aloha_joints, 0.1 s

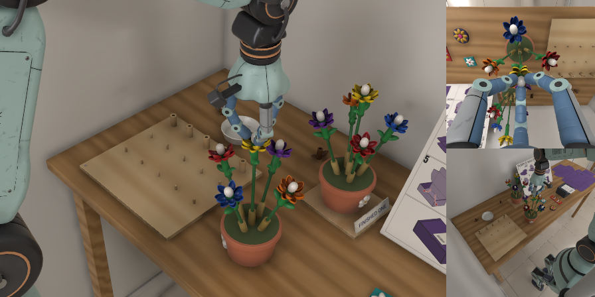R joints 10 3 106 3 60 -70, 409 -64 1070, 3 1 -100, 51 86 2, 13, tips 0 -14 146, 14 8 146, -12 8 146. Torso joints 248. Base. Camera -164 -546 1658, 55 54 -64, 71 -71 2
[0.166, 0.051, 1.851, 0.045, 1.053, -1.224, 0.09, 0.000, -0.014, 0.146, 0.014, 0.008, 0.146, -0.012, 0.008, 0.146, 0.248, 0.000, 0.000, 0.000]

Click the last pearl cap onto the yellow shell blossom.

[0.167, 0.052, 1.852, 0.045, 1.051, -1.225, 0.12, 0.000, -0.016, 0.146, 0.015, 0.009, 0.146, -0.014, 0.008, 0.146, 0.248, 0.000, 0.000, 0.000]
